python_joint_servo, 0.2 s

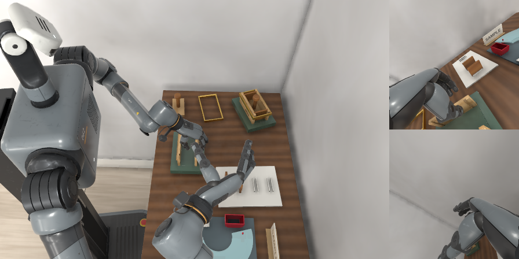R joints 7 44 24 120 -76 59 -118, 466 -193 1443, 5 100 3, 99 -5 -10, 96, tips 17 -13 122, 29 106 124, 6 107 125, -18 107 121. L joints 1 46 -48 130 -2 -68 60, 437 119 989, 5 -5 -100, -99 11 -5, 33, tips 17 -22 124, 26 -71 125, 6 -71 124, -13 -41 65. Torso joints 824. Camera 364 -571 2024, 7 60 -80, 99 -11 0
right.servo_j([0.124, 0.776, 0.424, 2.088, -1.325, 1.023, -2.054])
right.gripper.move(0.096)
right.move_thumb(0.017, -0.013, 0.122)
right.move_index(0.029, 0.106, 0.124)
right.move_middle(0.006, 0.107, 0.125)
right.move_ring(-0.018, 0.107, 0.121)
left.servo_j([0.025, 0.804, -0.838, 2.273, -0.040, -1.193, 1.041])
left.gripper.move(0.033)
left.move_thumb(0.017, -0.022, 0.124)
left.move_index(0.026, -0.071, 0.125)
left.move_middle(0.006, -0.071, 0.124)
left.move_ring(-0.013, -0.041, 0.065)
torso.move(0.824)

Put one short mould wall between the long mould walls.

right.servo_j([0.121, 0.776, 0.427, 2.094, -1.325, 1.022, -2.051])
left.servo_j([0.106, 0.653, -0.904, 2.110, -0.217, -1.125, 1.101])
left.gripper.move(0.032)
left.move_index(0.025, -0.071, 0.124)
left.move_middle(0.006, -0.071, 0.125)
left.move_ring(-0.013, -0.040, 0.067)
